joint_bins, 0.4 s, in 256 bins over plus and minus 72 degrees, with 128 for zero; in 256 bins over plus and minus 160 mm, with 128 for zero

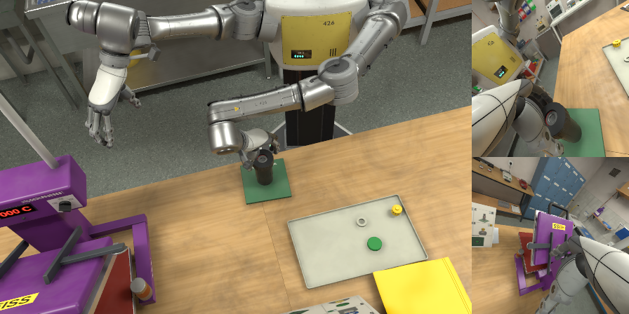R joints 101 78 -49 65 -113 106 -150, 629 -480 504, 0 0 -100, 87 -50 0, 104, tips 9 -10 133, 25 112 135, 7 113 135, -11 113 131. L joints 107 -3 -79 57 126 -115 -141, 506 -180 141, 0 0 -100, 71 -71 0, 81, tips 11 -2 134, 26 -100 135, 7 -100 135, -11 -43 71. Torso joints 725. Camera 1267 -87 1321, -54 -12 -83, -4 99 -12

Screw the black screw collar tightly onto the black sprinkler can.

128 128 128 128 128 128 128 255 128 128 128 128 128 128 128 128 128 128 128 128 132 128 125 127 132 129 126 199 128 128 128 128 128 128 128 128 128 128 128 128 128
